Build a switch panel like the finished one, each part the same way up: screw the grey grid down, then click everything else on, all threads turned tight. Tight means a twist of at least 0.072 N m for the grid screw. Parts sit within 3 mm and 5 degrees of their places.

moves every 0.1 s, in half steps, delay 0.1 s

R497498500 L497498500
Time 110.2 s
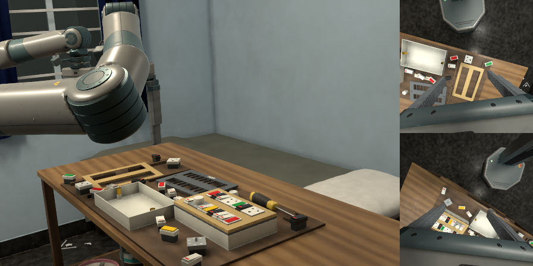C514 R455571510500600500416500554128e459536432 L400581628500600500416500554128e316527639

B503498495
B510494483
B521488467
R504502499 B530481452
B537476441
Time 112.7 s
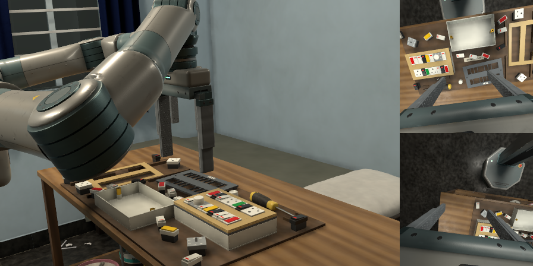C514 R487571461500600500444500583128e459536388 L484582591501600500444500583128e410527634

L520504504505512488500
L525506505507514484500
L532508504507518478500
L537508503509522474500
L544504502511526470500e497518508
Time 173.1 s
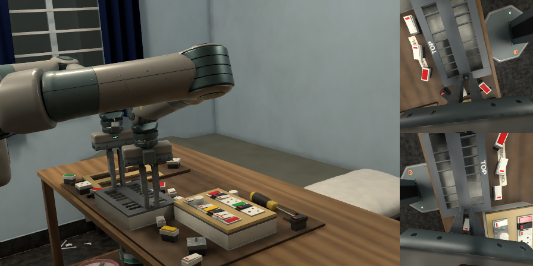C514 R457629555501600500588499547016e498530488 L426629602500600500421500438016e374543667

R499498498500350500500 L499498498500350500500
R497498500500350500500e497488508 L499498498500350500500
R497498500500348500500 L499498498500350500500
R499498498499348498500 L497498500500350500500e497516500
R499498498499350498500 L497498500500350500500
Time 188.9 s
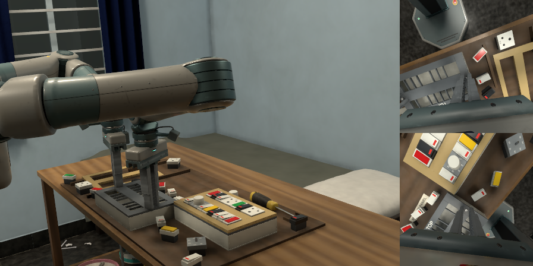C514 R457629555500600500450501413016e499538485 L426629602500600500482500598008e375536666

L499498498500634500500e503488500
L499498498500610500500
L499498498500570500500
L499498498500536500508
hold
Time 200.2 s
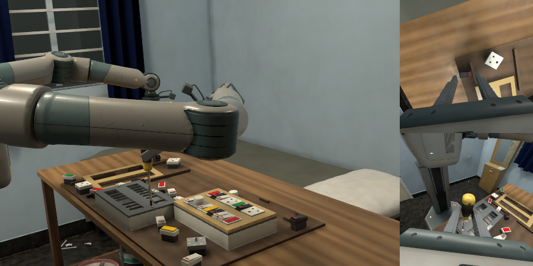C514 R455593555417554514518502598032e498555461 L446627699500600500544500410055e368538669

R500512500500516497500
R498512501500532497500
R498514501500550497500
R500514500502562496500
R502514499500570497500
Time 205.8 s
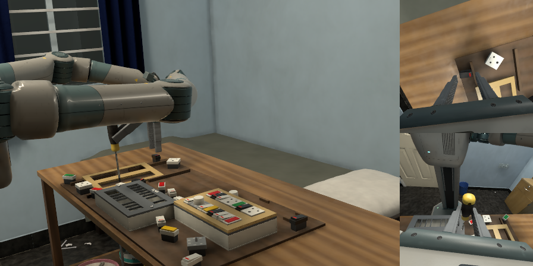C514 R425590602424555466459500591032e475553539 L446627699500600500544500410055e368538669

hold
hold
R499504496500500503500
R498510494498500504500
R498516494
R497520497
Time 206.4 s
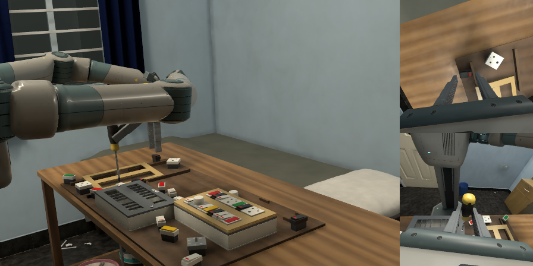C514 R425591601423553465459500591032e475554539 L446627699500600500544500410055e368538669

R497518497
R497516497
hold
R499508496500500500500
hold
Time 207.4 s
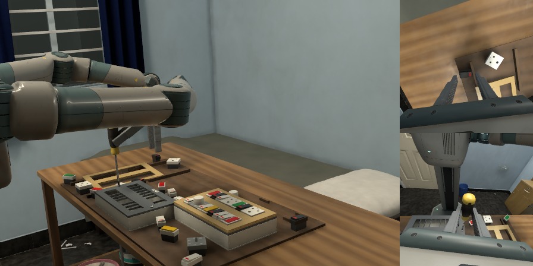C514 R425593601422552466460500592032e475556539 L446627699500600500544500410055e368538669

R499508498502550499500e562514410
R500508500502564499500e573514385
R500508500500572497500
R501508502499574498500
R501506502499574498500
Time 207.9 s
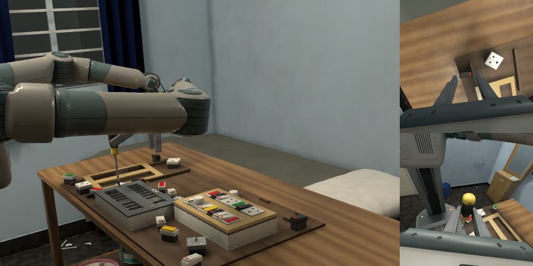C514 R424593602415552501501499600032e489558516 L446627699500600500544500410055e368539669

R503506500499574498500
R502506499499568498500
R503506497499558498500
R500506497497538500500e515482447
R500506497
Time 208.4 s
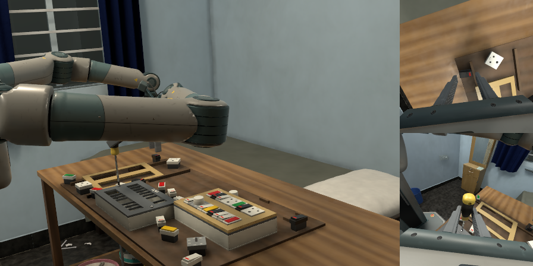C514 R425593603423552538543499590032e496558495 L446627699500600500544500410055e368539669

hold
hold
hold
hold
R499496496499494498500
R499482496499488498500
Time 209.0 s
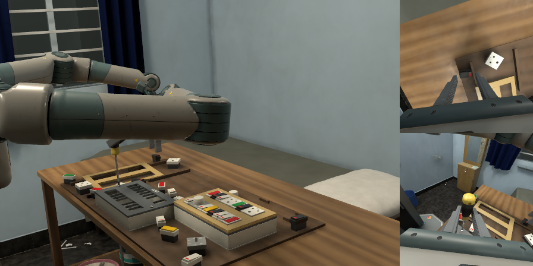C514 R425593603424552540546500589032e497556494 L446627699500600500544500410055e368538669

R499456496497486497500
R503432495497492497500
R522430486495500488500
R544446475489508478500
R572470467485514468500
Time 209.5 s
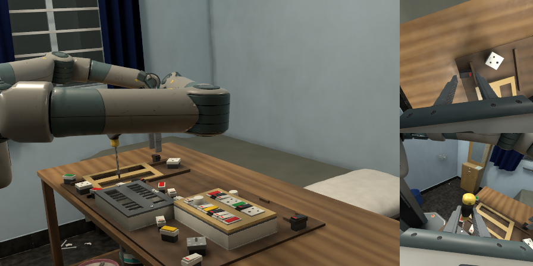C514 R427584602424556534541500591032e497547495 L446627699500600500544500410055e368538669

R587492463480516462500
R598506463478518459500e499400474
R602514465476518457500e494404484
R608520466473520457500e491414492
R609524467473520457500
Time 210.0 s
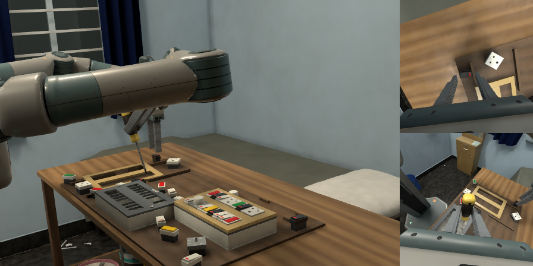C514 R445584595446578532552500586032e497527489 L446627699500600500544500410055e368538669

R613528466471520457500
R616530469471518457500
R620534468470518459500
R624538470469518461500
R629542469467518462500
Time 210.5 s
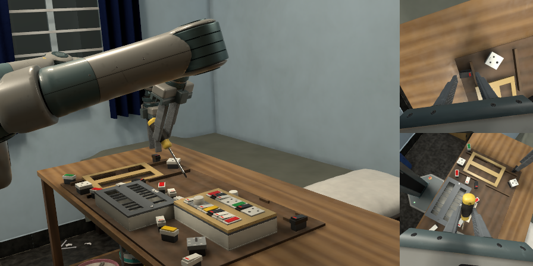C514 R468590589475595520563500578032e494517492 L446627699500600500544500410055e368538669

R633546467466518461500e482478553
R637548466465520462500e481486558
R640550464465520462500e481496567
R645552463464518465500
R648554460464518465500
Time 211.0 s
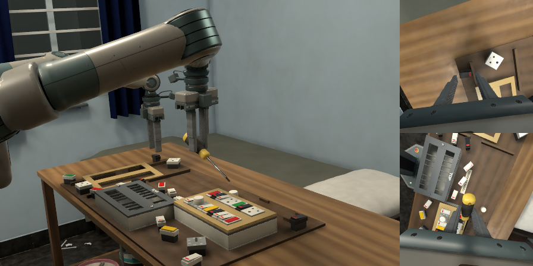C514 R496600583502600497573501568032e491514502 L446627699500600500544500410055e368538669

R654556458463518466500
R654560455461518467500
R648570454463516469500
R637584456465514472500
R598600466475510480500
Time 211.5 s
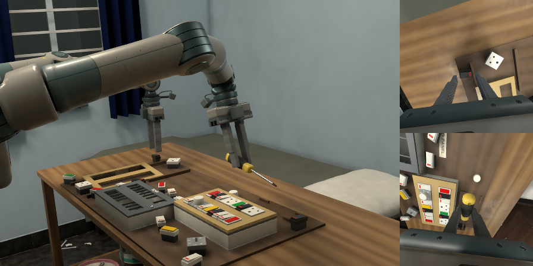C514 R527613575521593470581501558032e487526519 L446627699500600500544500410055e368538669

R558612479e483618557
R524608488493502492500e489606536
R505598493497500497500
R499572496
R496548498
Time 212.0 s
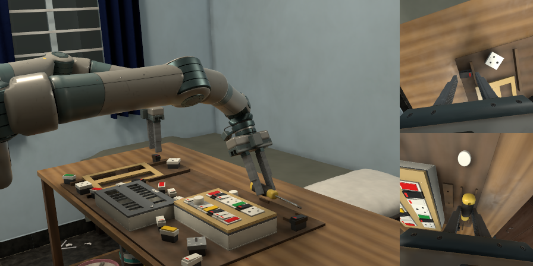C514 R538633571526588460584500555032e485544526 L446627699500600500544500410055e368539669

R497524497
hold
hold
hold
hold
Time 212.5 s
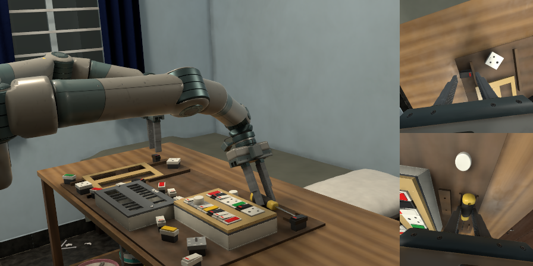C514 R538638571526588460583500555032e485546526 L446627699500600500544500410055e368539669

R499498498500500500518 L497512497
R499496498 L497526497
R497480497 L497538497
R497460497 L499538498
R499444496 L499528496
R496438495 L500512497502500499480
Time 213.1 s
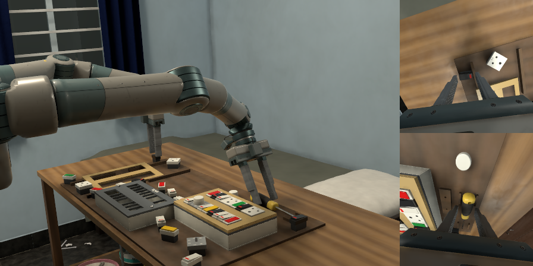C514 R538635572526588460583500555050e485543526 L445633699500600500544500410055e369542669

R495434491501498502500
R490432485504494502500
R476442466507484505500 L497498497
R460458445509476508500 L497498497
R447472427512468511500 L497494497
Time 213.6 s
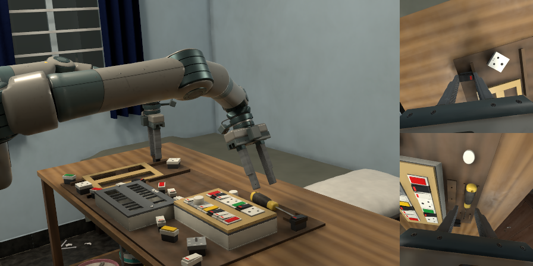C514 R535622569527589464580500559050e490531515 L446634699500600500544500410043e368543669

R434484411515460514500 L497482497
R422492401514454517500 L499466496
R412498388514450520500e529468328 L499436490500506500500
R407500382514446522500e519480326 L499412480500516500500
R403502378514444525500e508488322 L497416450500544500500
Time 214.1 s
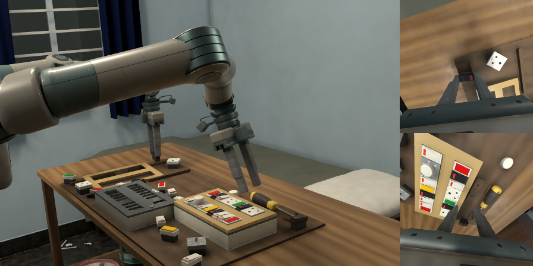C514 R522620550527594481559500581050e497521481 L446629698500600500543500410043e367538670

R402502376512444526500e498502323 L495438417500576500500
R400502375509444526500e487512329 L496466390500600500500
R400502375508444528503e477516332 L496482379498612501500
R399506373505444527500e468520340 L497492376498614501500
R402510376504444529500e463538350 L495494375498616501500
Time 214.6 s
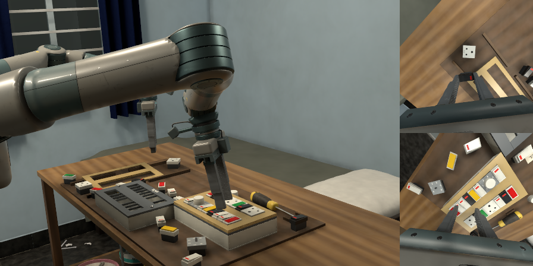C514 R502620525515599497523500597053e494522445 L445619680500600501486501401043e362531671

R413526393501452526500e467556376 L495496375498616501500
R431540414499462520500 L495496375497616500500
R456538446498476513500 L495496375497616500500
L494498376497618500500
R491508489500496503500 L494498376500618500500e531496487
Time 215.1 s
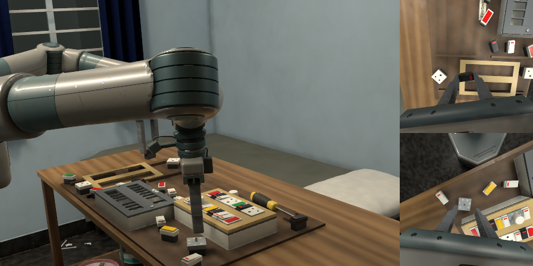C514 R488626507501600500495500600053e489530427 L445618655500600500418500443043e363530670

L494498376500618500500e538492483
L495494375500616500500
L494494373498616501500
L495496375498616501500
L494496376498616501500
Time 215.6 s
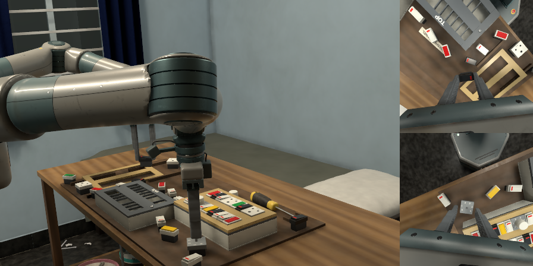C514 R488627506500600500494500600053e489531426 L444618629500600500403500523043e372529667

L494496376500616500500e558498469
L494496376499618498500e564500464
L494496376499618498500e567498458
L494496376498618501500e570502456
L494498376498616501500e575500446
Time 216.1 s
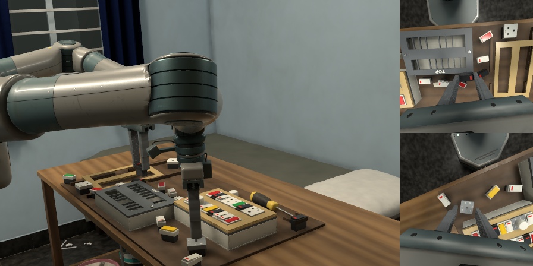C514 R488626506500600500494500600053e489531426 L444617604500600500452500587043e385529659

L494496376500616500500
L497496376499616498500
L494496376499618498500
L494496376500618500500
L494496379500616500500e575502422
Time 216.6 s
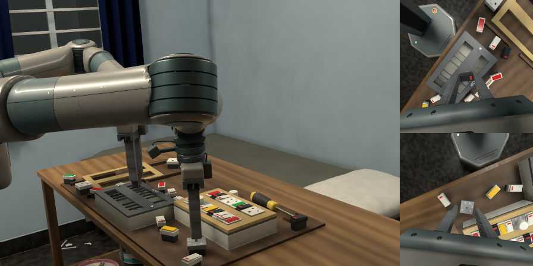C514 R488627506500600500494500600053e489531426 L443617579500600500532500595043e400529646

L494496389500604500500
L496496406497588500500
L495498436497560500500
hold
hold
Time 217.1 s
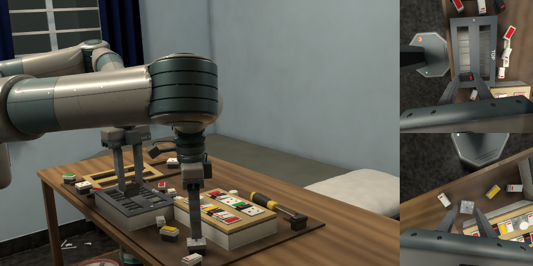C514 R488627506500600500494500600053e489531426 L443616559500600500582500557043e410530635

L497498497
hold
hold
hold
hold
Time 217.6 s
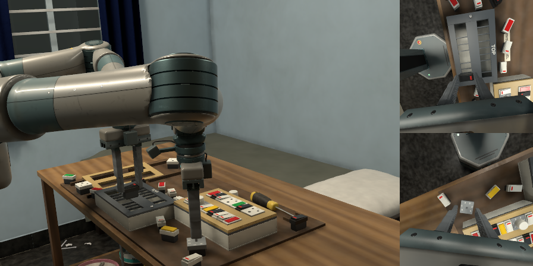C514 R488627506500600500494500600053e489531426 L443616558500600499584500555043e410530635

R495498504 L495500504
hold
hold
L497498503
R498498501
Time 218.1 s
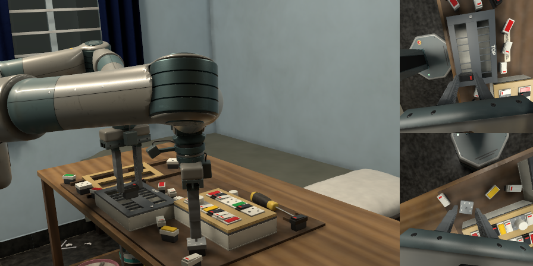C514 R488627507500600500494500600053e489531427 L443617559500600499583500555043e410530635

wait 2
R497512500 L498514501502502499500
R497528500 L500530500
R497540500 L500546500
R500542500 L500552500
R500530500 L498552501
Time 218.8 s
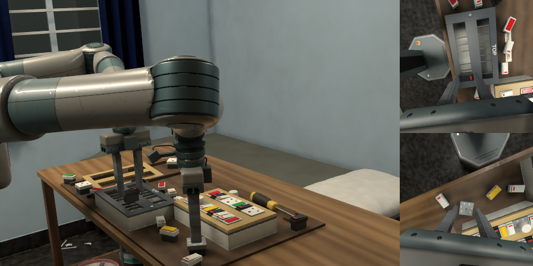C514 R488631507500600500494500600053e490533428 L443622559500600500584500554043e411534634

R497516500500498500481 L496550501
L496544501
L496542501
hold
L496532501
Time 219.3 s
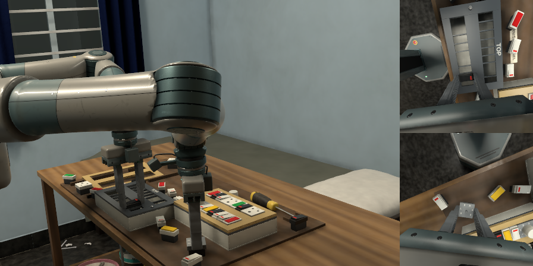C514 R487634507500600500493500600043e490534428 L443628559501600500584499554044e412538634

hold
hold
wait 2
L496518501
L496506501
L496502501
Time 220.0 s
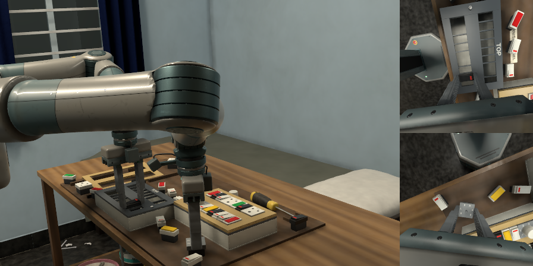C514 R487634507500600500493500600043e490535428 L443628559501600500584499554043e412538634

L496502501500500503511
L496500501
R498496501
R498484501 L498494501500500500500
R497466503500502500500 L498492501
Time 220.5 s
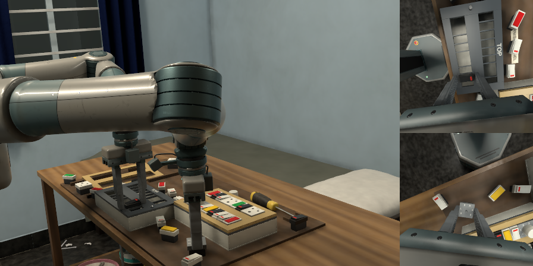C514 R488634507500600500493500600043e490534428 L443628559500600500584500554054e412538634

R491436511500512500500e498470504 L497480500
R485416523500528500500e500458513 L497466505500496500500
R474424549499558498500e514458544 L495458531500474500500
R463448574500584500500e525466576 L492460565500446500500e458468546
R455472592500604500500e532476602 L490474596500418500500
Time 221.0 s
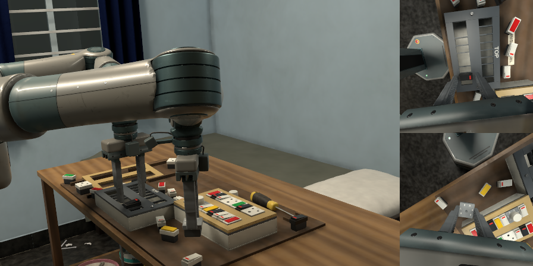C514 R485621513500600500520500598043e491527433 L443622563500600500577500564054e409534638

R451484600500612500500e533482612 L490490614499402498500
R450490601500616500500e530488614 L487502622500394500500
R450492598502616499500e524488614 L486504625500392500500
R450492598502618499500e518488616 L486506625500390500500
R450492598503618500500e511486617 L488506627500390500500
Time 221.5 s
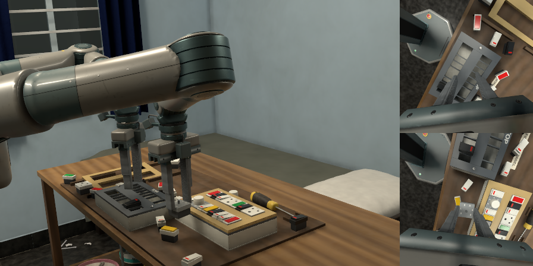C514 R475619533501600499584500554043e497524456 L441622587500600500515500599054e393532654

R449492600501618502500 L488508627500390500500
R450492601501616502500 L488508627500390500500
R450492601500616500500 L488508627500390500500
R450492598502618499500e490490620 L488506624501392502500
R450492598502618499500 L489506613501404502500
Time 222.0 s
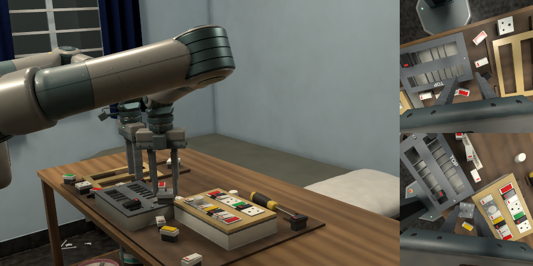C514 R466618554500600499597500474043e497521481 L439624613500600499441501581054e375534666

R452492597502616499500 L490504593503420500500
R457492587502604499500 L493502559502446499500e466500516
R463494574502588499500 L496500530
R477494546502558499500
R487496522
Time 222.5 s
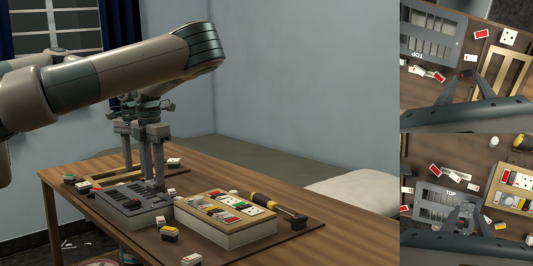C514 R458616571501600499558499419043e493520500 L437625626500600500415500553054e368534669

hold
hold
hold
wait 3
R499500496 L502498496
hold
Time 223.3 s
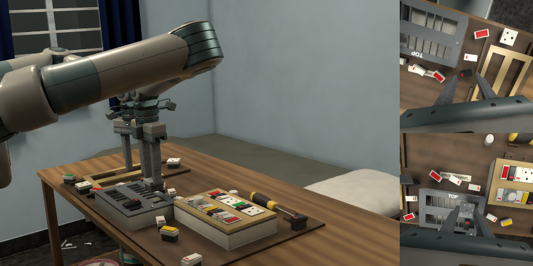C514 R457616572501600500554499416043e493520501 L438624626500600500415500553054e368534669

R500500497
hold
hold
R499514496 L499510498
R499530493500500503500 L499520498
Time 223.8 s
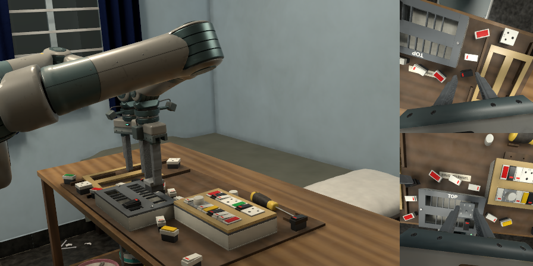C514 R457617572501600500554499416043e493520501 L438625625500600500415500553054e368534669

R498544491 L499536498
R499550496e504530507 L499544498
R499552498e502530511 L499544498
R499550498 L499538498
R499546498 L500524500500500500500
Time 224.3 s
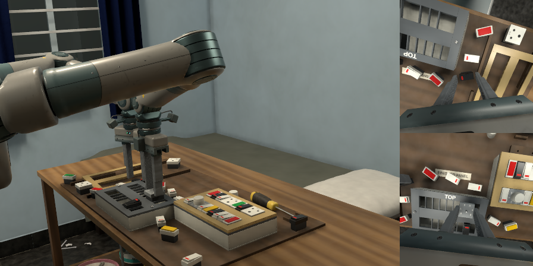C514 R457627571499600499554500416043e494526502 L438633625500600500415500553054e369539669

R499536498
R497532497
hold
hold
L500500500500500500480
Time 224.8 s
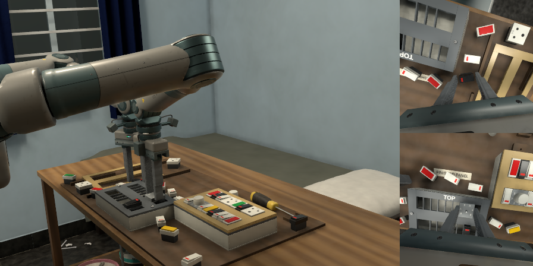C514 R457628571500600500554500416043e494527502 L438635625500600500415500553054e370541668

L500498500
hold
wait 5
L501500502
L503500503
hold
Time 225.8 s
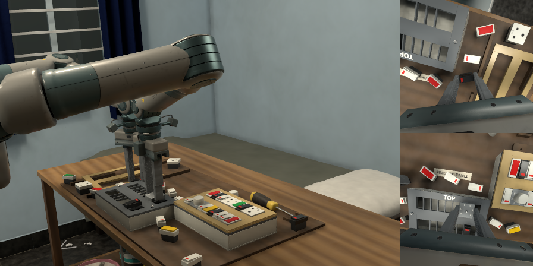C514 R457628571500600500554500416043e494527502 L438634625500600500415500553043e370541669

hold
R497532497500500500500
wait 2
R497518497
R497504497
R497502497
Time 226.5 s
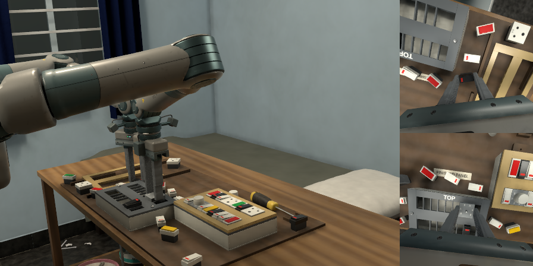C514 R457628571500600500554500416043e494527502 L438635626500600500415500553043e370541669

R497500497500500500510
hold
R499496498
hold
R499492498 L497496497
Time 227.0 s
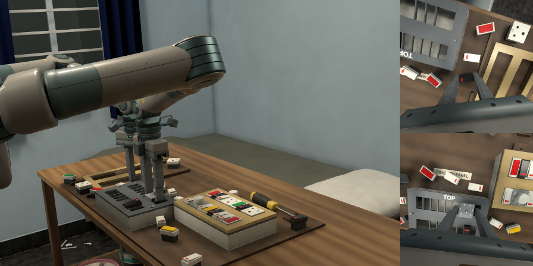C514 R457628571500600500554500416053e494527502 L438635626500600500415500553043e369540669

R499480498 L497482497
R501464492500502500500 L497464497
R507454462500512500500 L498436491500496500500
R516456426500526500500 L495416478500486500500e502452496
R527478387500540500500 L487420442500458500500e516452488
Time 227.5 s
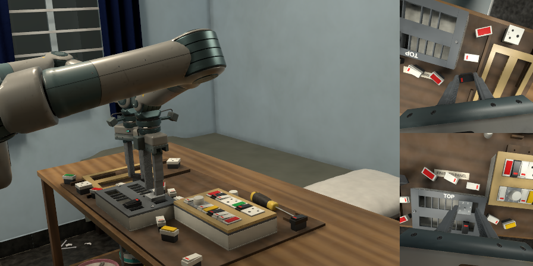C514 R458621567500600500550500413053e495523496 L438626625500600500414501551043e368536669

R531502368500546500503 L477436406501432502500e531456481
R530518372500544500500e516508378 L471462380500412503500e549472471
R524524390500538500500e509514394 L469478371500404503500
R514518427499526498500 L467488370498402501500
R506512461 L466492368500402500500
